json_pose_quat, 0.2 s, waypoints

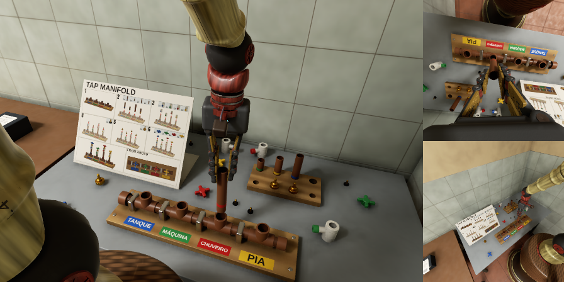R 360 -218 223, -1 0 -100, 18 98 0, 22. Base. Camera -118 -166 638, 82 -4 -57, -4 -100 2
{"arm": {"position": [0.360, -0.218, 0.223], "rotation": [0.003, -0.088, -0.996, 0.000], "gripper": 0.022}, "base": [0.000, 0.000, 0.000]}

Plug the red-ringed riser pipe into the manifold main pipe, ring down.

{"arm": {"position": [0.356, -0.218, 0.221], "gripper": 0.000}}
